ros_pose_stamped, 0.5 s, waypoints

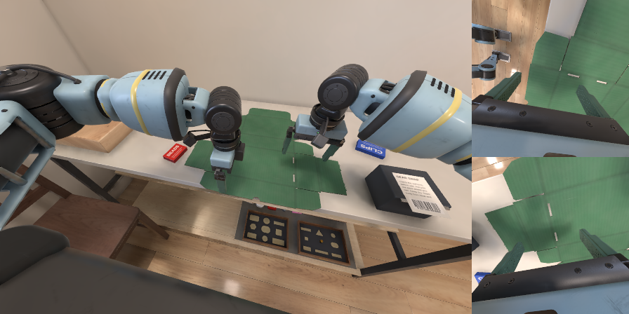R 587 -115 81, 8 3 -100, 0 100 3, 110. L 489 103 53, 4 2 -100, 100 3 4, 110. Base. Camera 221 17 429, 65 15 -74, 22 -98 0
right_pose: {position: {x: 0.5868, y: -0.1146, z: 0.0814}, orientation: {x: 0.001, y: 0.999, z: 0.013, w: 0.038}}
right_gripper: {position: 0.1100}
left_pose: {position: {x: 0.4893, y: 0.1031, z: 0.0532}, orientation: {x: 0.698, y: 0.716, z: 0.019, w: 0.008}}
left_gripper: {position: 0.1100}
base: {forward: 0.0000, left: 0.0000, turn_left: 0.000}

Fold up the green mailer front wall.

right_pose: {position: {x: 0.6745, y: -0.1272, z: 0.0453}, orientation: {x: -0.002, y: 0.998, z: 0.017, w: 0.057}}
left_pose: {position: {x: 0.4896, y: 0.1017, z: 0.0404}, orientation: {x: 0.706, y: 0.708, z: 0.017, w: 0.008}}
